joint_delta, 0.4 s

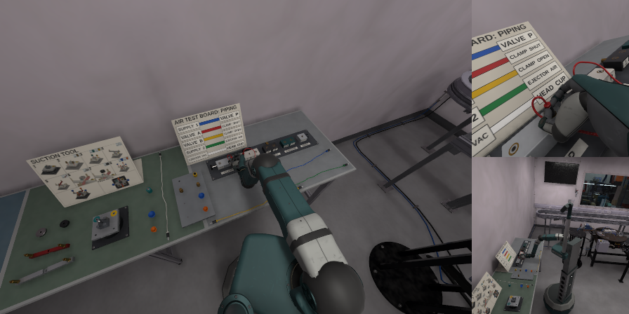R joints -35 91 74 -57 74, 599 422 907, 24 87 -42, 97 -26 2, 1, tips 20 35 106, 19 58 108, 6 45 62. Torso joints 876. Base. Head 18 55. Camera 8 194 1817, 55 18 -82, 31 -95 0

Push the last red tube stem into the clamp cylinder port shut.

R500491511500502499t500520488i504480487m500499501 B500500500
